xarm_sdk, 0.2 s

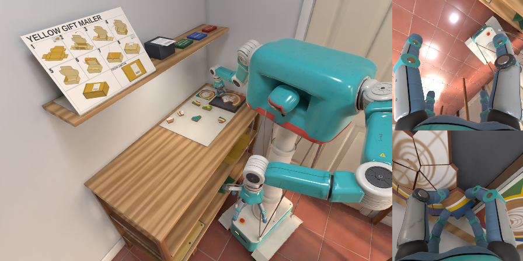R -211 -688 861, -19 10 -98, 7 -99 -12, 38, tips 0 -26 122, 25 0 123, 0 25 123, -25 0 123. L 462 139 1042, 0 0 -100, 0 -100 0, 126, tips 0 73 123, 73 0 123, 0 -73 123, -73 0 123. Base. Camera 851 364 1797, -45 -60 -66, -77 63 -5
right.set_servo_cartesian([-211.0, -687.5, 860.8, -173.2, 10.2, 5.0])
right.set_gripper_position(253)
right.move_thumb(0.0, -25.6, 122.3)
right.move_index(24.6, 0.0, 122.5)
right.move_middle(0.0, 25.3, 122.9)
right.move_ring(-25.3, 0.0, 122.6)
left.set_servo_cartesian([461.8, 139.2, 1042.4, -180.0, 0.1, 0.0])
left.set_gripper_position(850)
left.move_thumb(0.0, 72.7, 123.1)
left.move_index(72.8, 0.0, 123.1)
left.move_middle(0.0, -72.8, 123.1)
left.move_ring(-72.8, 0.0, 123.1)
base.move(0.0, 0.0, 0.0)

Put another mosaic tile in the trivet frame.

right.set_servo_cartesian([-211.4, -686.9, 858.8, -173.3, 10.2, 5.0])
right.set_gripper_position(152)
right.move_thumb(0.0, -11.0, 116.6)
right.move_index(3.6, 1.0, 113.2)
right.move_middle(-1.0, 2.3, 112.7)
right.move_ring(-3.3, 1.0, 112.6)
left.set_servo_cartesian([461.6, 139.3, 1042.4, -180.0, 0.1, 0.0])
